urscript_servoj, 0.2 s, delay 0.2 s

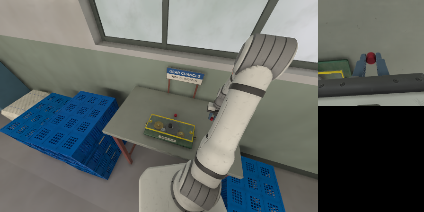R joints 36 31 117 0 32 -11, 436 -275 103, 0 0 -100, -42 -91 0, 21. Torso joints 573. Base. Camera 2 141 753, 67 -8 -74, -11 -99 0
servoj([0.6312, 0.5326, 2.0446, -0.0055, 0.5645, -0.1899])
rq_move(207)
set_torso([0.573])
set_base([0.000, 0.000, 0.0000])

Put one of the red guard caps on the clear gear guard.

servoj([0.4960, 0.4063, 2.3000, 0.0010, 0.4397, -0.0604])
rq_move(255)
